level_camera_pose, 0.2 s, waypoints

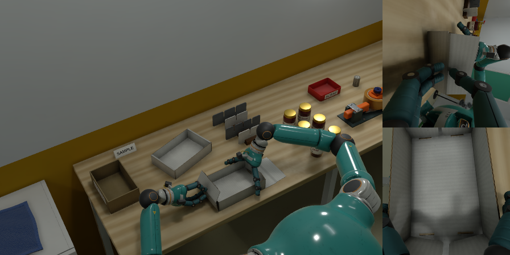R 116 1426 1312, -41 87 -25, -49 2 87, 126, tips 0 -103 125, 12 102 129, -12 104 127. L -40 1383 1216, 80 41 45, 35 -91 20, 9, tips 0 14 146, 12 -12 147, -12 -11 146. Camera 1444, -4 65 76, 100 6 0
R529856578459587475451502587126t500500500i500500500m500500500 L490846554580541545535409520009t500500500i500500500m500500500

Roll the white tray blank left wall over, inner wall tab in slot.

R529860578458587474451502587126t500506505m500497503 L492846556580541545535409520011t500502501m500499500
